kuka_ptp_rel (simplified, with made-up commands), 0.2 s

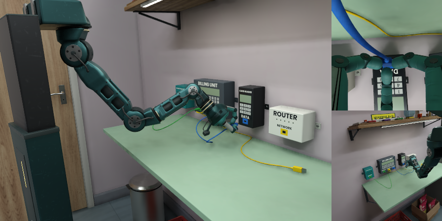R joints 37 30 90 -19 -79 -66, 590 -364 94, 82 -20 -54, 49 74 47, 9, tips 0 -17 136, 16 9 136, -3 2 128. Torso joints 661. Base. Camera -344 -996 420, 64 74 -22, 75 -66 -6

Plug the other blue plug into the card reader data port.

PTP_REL {A1 -1.00, A2 2.50, A3 -4.87, A4 -1.29, A5 2.13, A6 2.53}
GRIP(0.0)
